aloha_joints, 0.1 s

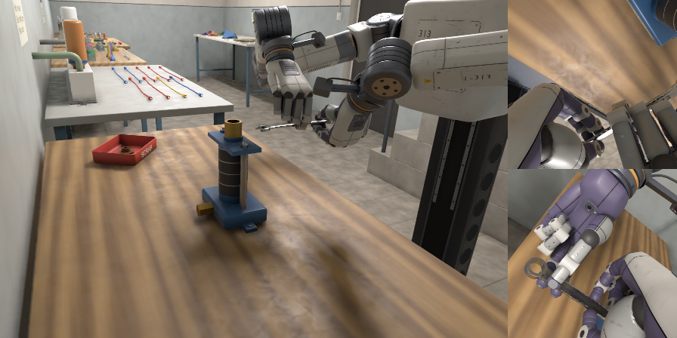R joints 68 28 -56 95 83 -79 -18, 545 -28 922, 0 0 -100, 23 97 0, 3, tips 18 33 106, 19 57 108, 7 44 65, -10 41 58, -22 41 53. L joints 97 39 -104 99 135 -53 120, 490 -14 935, -24 -96 -13, 2 -14 99, 0, tips 14 -39 123, 23 -52 126, 6 -53 125, -10 -43 56, -22 -42 50. Torso joints 594. Base. Camera 1021 542 1136, -51 -77 -38, -84 55 3
[1.686, 0.676, -1.812, 1.729, 2.348, -0.924, 2.091, 0.00, 0.014, -0.039, 0.123, 0.023, -0.052, 0.126, 0.006, -0.053, 0.125, -0.010, -0.043, 0.056, -0.022, -0.042, 0.050, 1.195, 0.489, -0.970, 1.660, 1.453, -1.381, -0.310, 0.03, 0.018, 0.033, 0.106, 0.019, 0.057, 0.108, 0.007, 0.044, 0.065, -0.010, 0.041, 0.058, -0.022, 0.041, 0.053, 0.594, 0.000, 0.000, 0.000]

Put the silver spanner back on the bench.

[1.687, 0.676, -1.812, 1.730, 2.347, -0.923, 2.091, 0.00, 0.014, -0.042, 0.122, 0.022, -0.050, 0.125, 0.006, -0.052, 0.124, -0.011, -0.043, 0.056, -0.022, -0.042, 0.050, 1.195, 0.489, -0.970, 1.661, 1.454, -1.381, -0.309, 0.00, 0.018, 0.036, 0.105, 0.020, 0.054, 0.106, 0.007, 0.045, 0.065, -0.010, 0.041, 0.058, -0.021, 0.041, 0.052, 0.594, 0.000, 0.000, 0.000]
